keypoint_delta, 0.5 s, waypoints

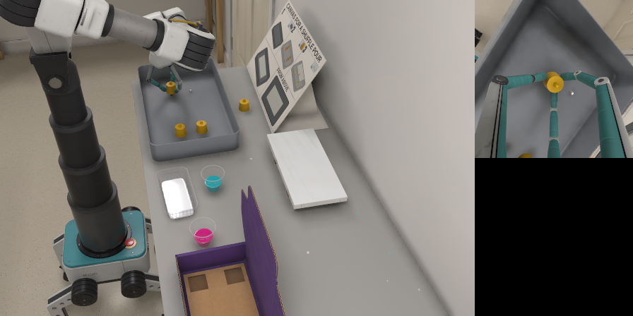R -236 1005 1476, 7 95 30, 93 -17 31, 30, tips 0 -22 198, 17 10 199, -19 11 199. Base. Camera 1044, 0 67 74, 100 0 0

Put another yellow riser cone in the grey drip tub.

R498504499514498504487503495t500509498i485494495m517491494 B500500500
